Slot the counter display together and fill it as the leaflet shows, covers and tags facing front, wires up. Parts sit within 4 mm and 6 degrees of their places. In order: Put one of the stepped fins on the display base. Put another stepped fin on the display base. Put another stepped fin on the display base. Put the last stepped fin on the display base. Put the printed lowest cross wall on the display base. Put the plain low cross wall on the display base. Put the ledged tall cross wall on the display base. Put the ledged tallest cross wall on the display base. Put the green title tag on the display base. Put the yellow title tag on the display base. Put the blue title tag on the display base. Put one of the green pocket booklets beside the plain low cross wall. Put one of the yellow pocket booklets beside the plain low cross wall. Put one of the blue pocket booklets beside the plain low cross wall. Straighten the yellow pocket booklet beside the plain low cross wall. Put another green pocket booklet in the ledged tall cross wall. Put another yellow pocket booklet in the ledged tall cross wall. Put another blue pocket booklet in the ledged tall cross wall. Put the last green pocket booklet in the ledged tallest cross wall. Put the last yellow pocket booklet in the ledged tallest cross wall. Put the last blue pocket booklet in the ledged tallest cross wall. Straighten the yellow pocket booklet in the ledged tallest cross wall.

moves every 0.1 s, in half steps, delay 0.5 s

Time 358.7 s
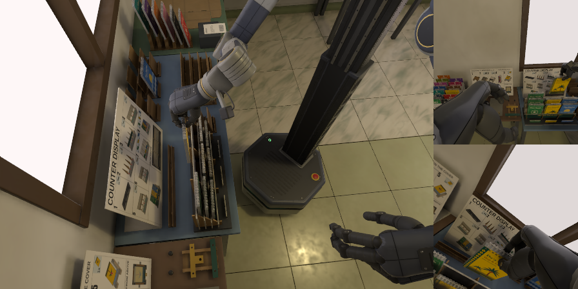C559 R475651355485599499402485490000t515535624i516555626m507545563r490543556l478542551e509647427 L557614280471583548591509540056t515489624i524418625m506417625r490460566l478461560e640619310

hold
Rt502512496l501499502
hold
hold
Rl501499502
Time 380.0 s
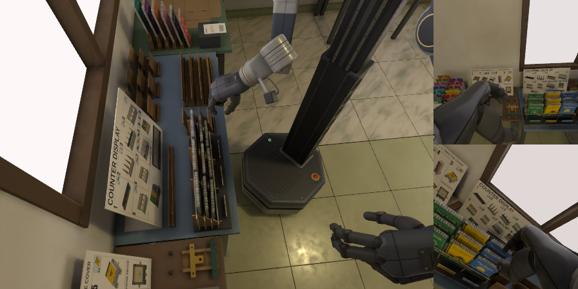C559 R499656369487599500401487490010t515529624i515565625m507544574r490541566l479539559e551660430 L557614280471583548591509540056t515489624i524418625m506417625r490460566l478461560e640619310

R471540470
R488536489
R497522500
hold
hold
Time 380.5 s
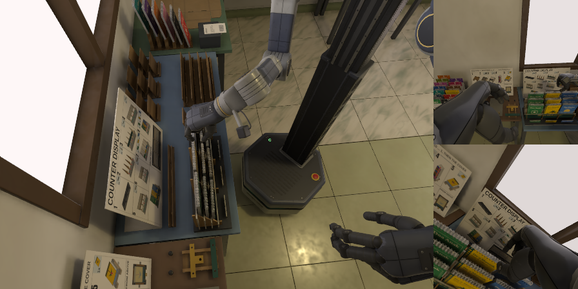C559 R482664352484599499402484489010t515529624i515565625m507544574r490541566l479539559e547655419 L557614280471583548591509540056t515489624i524418625m506417625r490460566l478461560e640619310

hold
R500512503
R500526503
R499532504499502501500
R500530506
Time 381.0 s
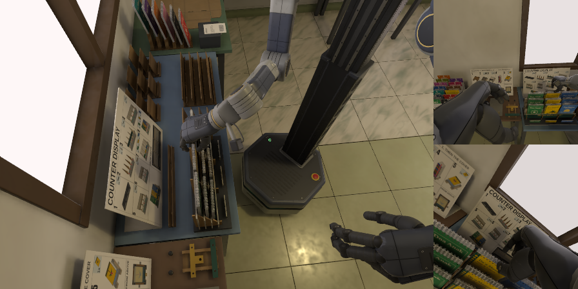C559 R480671348484599499402484489010t515529624i515565625m507544574r490541566l479539559e546655418 L557613280471583548591509540056t515489624i524418625m506417625r490460566l478461560e640619310

R502530504
R500526503
R500514503
hold
hold
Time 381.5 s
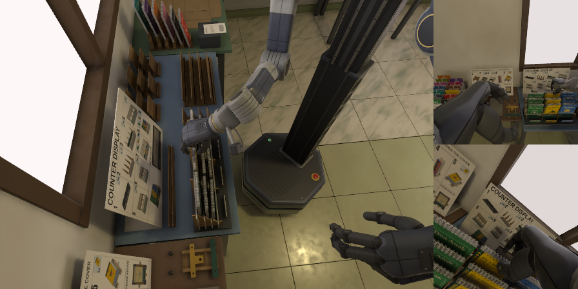C559 R479676348483599498402483490010t515529624i515565625m507544574r490541566l479539559e546656420 L557614280471583548591509540056t515489624i524418625m506417625r490460566l478461560e640619310

Rt500505500i501496500
hold
Rt499505500i500496500
R500500503t500505500i500496500
Rt500504500i500496500
Rt500505500i500496500
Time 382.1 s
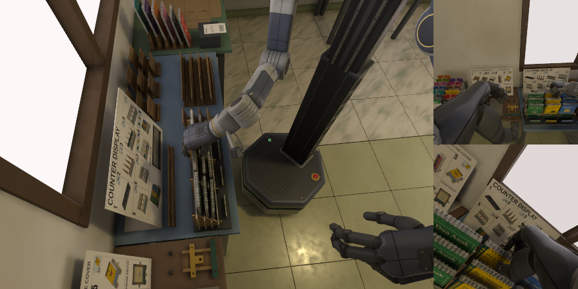C559 R480681348483599498402483490010t515529624i515565625m507544574r490541566l479539559e546657422 L557614280471583548591509540056t515489624i524418625m506417625r490460566l478461560e640619310

Rt500501500i500499500
Rt501507497i501493497m500500499r500500499l500500499
Rt501513495i502487495m500500497r500500497l500500497
Rt502517493i503484493
Ri503485494m500500497r500500497l501500497
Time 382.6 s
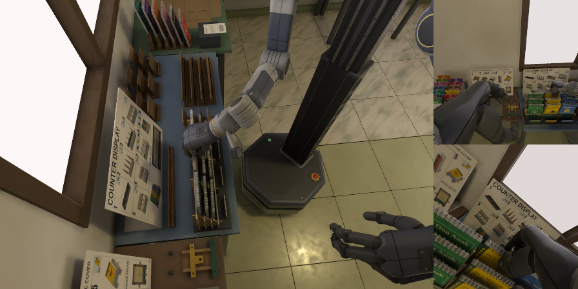C559 R480681348483599498402483490000t515536625i516559626m507544574r490541566l479539559e546657422 L557614280471583548591509540056t515489624i524418625m506417625r490460566l478461560e640619310

Rm500500497r500500497
Rm500500497l501501498
Rm500500497r500500497l500500498
hold
Rm500500498l501499501
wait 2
Rl501499501
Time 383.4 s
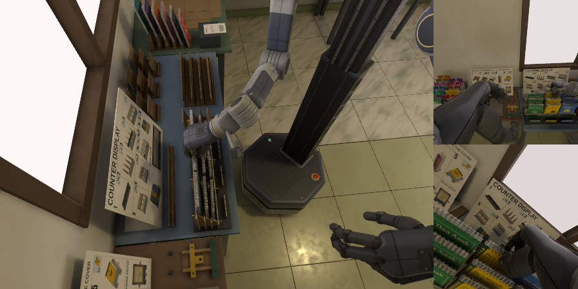C559 R480681348483599498402483490000t516538624i517557625m507544570r490540561l479539555e546657422 L557614280471583548591509540056t515489624i524418625m506417625r490460566l478461560e640619310

Rl501499501
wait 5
R500496503
R502492504499502499500
hold
R502496504500502500500
R502498507500504500500
R502498507499504501500
hold
hold
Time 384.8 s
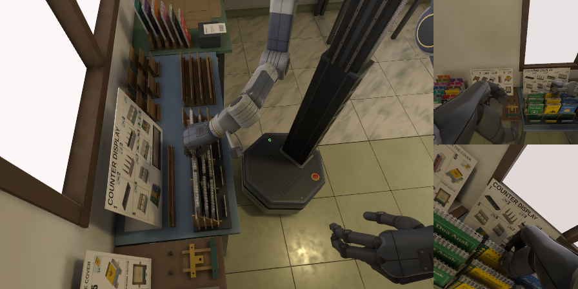C559 R480680348484599498402483491000t516538624i517557625m507544566r491540559l480538555e546657422 L557614280471583548591509540056t515489624i524418625m506417625r490460566l478461560e640619310

R500500503501502499500
hold
R500498503499502499500
R500498503499504499500
hold
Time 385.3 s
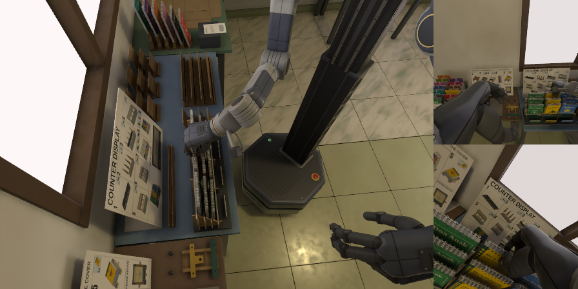C559 R480680349483599498402483493000t515538624i517557625m507544566r491540559l480538555e546657422 L557614280471583548591509540056t515489624i524418625m506417625r490460566l478461560e640619310

R501498501501502499500
hold
hold
hold
R500500506
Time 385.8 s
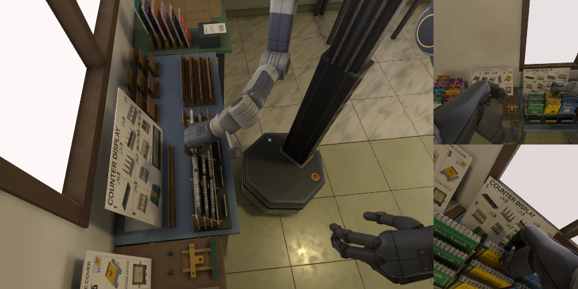C559 R480680349484599498401484496000t515538624i517557625m507544566r491540559l480538555e546656421 L557614280471583548591509540056t515489624i524418625m506417625r490460566l478461560e640619310

hold
R499502504
R499504504
R500504503
R500502503
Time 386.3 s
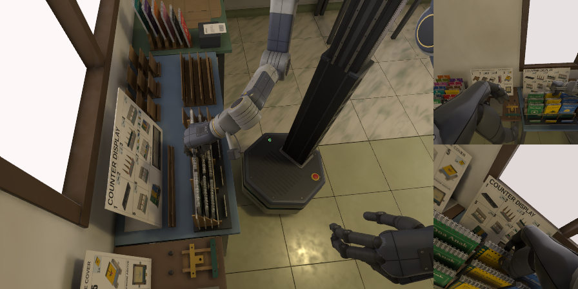C559 R480680349485599499401485496000t515538624i517557625m507544566r491540559l480538555e546656420 L557614280471583548591509540056t515489624i524418625m506417625r490460566l478461560e640619310

R500502503
hold
hold
Rt501508497i501492497l500499501
Rt501500500i500499500l500500501
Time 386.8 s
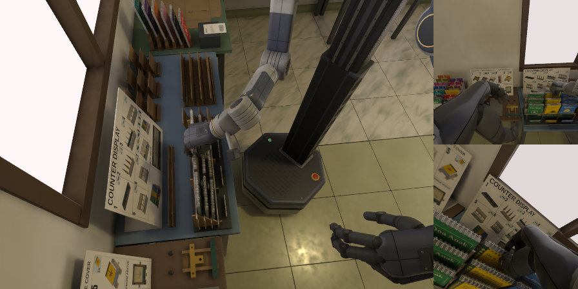C559 R480681349485599499401485496000t515538624i517557625m507544566r491540559l480538555e546656420 L557613280471583548591509540056t515489624i524418625m506417625r490460566l478461560e640619310

Rt500499500i500501500l500501500
Rt500498500i500503500l500501500
Rt500497500i500504500
Rt500494500i499505500m500500502r500500502l500500501
Rt500494500r500500503l500500502
Ri499502500m500500502r500500504
Ri499501500m500500502r499500504
Rm500500502l500500501
R500486503m500500502r500500502
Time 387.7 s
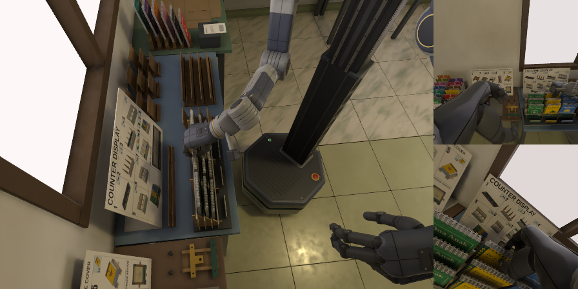C559 R480682349485599499401485496003t515535624i517561625m507544566r491540559l479538556e546656420 L557614280471583548591509540056t515489624i524418625m506417625r490460566l478461560e640619310

R500464503t500499500m499500502r500500502l500501501e504494484
R503440503m499500502e505488477
R507420504m500500502l500501501
R526416505m500500502
R554430510m500500502
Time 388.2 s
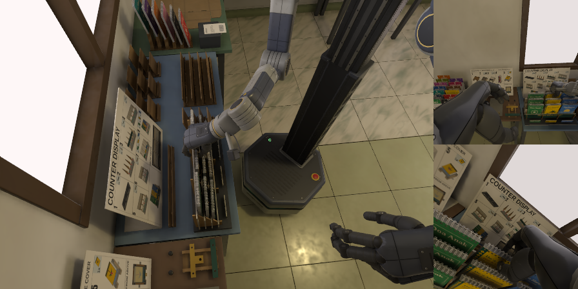C559 R480682349485599499401485496009t515530624i516565625m507544570r490540564l479538558e546656420 L557613280471583548591509540056t515489624i524418625m506417625r490460566l478461560e640619310

R578446511m500500502
R591460512
R592468514
R591472512
R579476510
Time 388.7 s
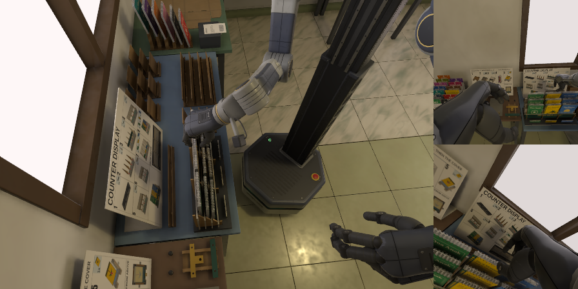C559 R484663349485599499401485496010t515529624i515565625m506543573r490540566l478539559e547653415 L557614280471583548591509540056t515489624i524418625m506417625r490460566l478461560e640619310

R560480507
R537488508e522496494
R516496507
hold
hold
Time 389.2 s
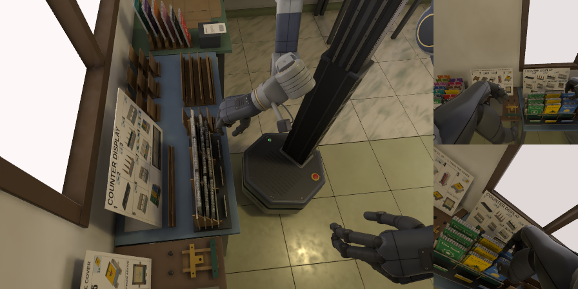C559 R508653352484599499401484496010t515529624i515565625m506543574r490540566l478539559e553654416 L558613280471583548591509540056t515489624i524418625m506417625r490460566l478461560e640619310

hold
hold
hold
hold
hold
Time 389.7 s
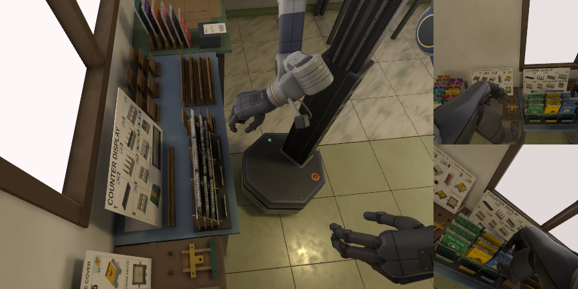C559 R515651353485599499401485496010t515529624i515565625m506543574r490540566l478539559e557653415 L557613280471583548591509540056t515489624i524418625m506417625r490460566l478461560e640619310

hold
hold
hold
hold
hold
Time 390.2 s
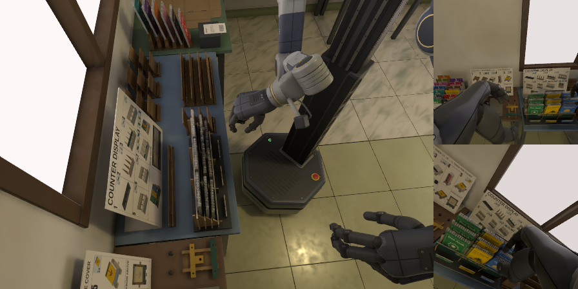C559 R515651353485599499401485496010t515529624i515565625m506543574r490540566l478539559e557653415 L557613280471583548591509540056t515489624i524418625m506417625r490460566l478461560e640619310

R500498503
hold
hold
hold
hold
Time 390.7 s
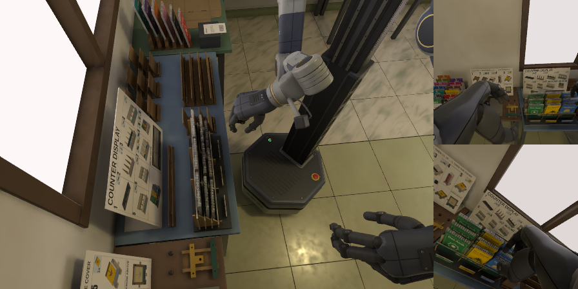C559 R515651353485599499401485496010t515529624i515565625m506543574r490540566l478539559e557653415 L557614280471583548591509540056t515489624i524418625m506417625r490460566l478461560e640619310

done
